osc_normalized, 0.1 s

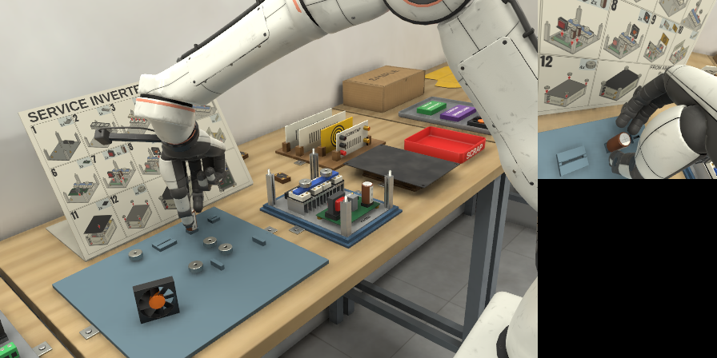R 717 44 47, 0 0 -100, 63 -78 0, 36, tips 21 38 176, 34 95 178, 9 95 177, -14 57 94, -30 55 85. Base. Camera 9 607 512, 60 -68 -42, -77 -63 -7

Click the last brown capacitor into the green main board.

[0.000, 0.000, 0.000, 0.000, 0.000, 0.000, 0.51, -0.001, 0.013, 0.000, 0.000, -0.019, 0.000, 0.000, -0.013, 0.000, 0.000, 0.000, 0.000, 0.000, 0.000, 0.000, 0.000, 0.000, 0.000]
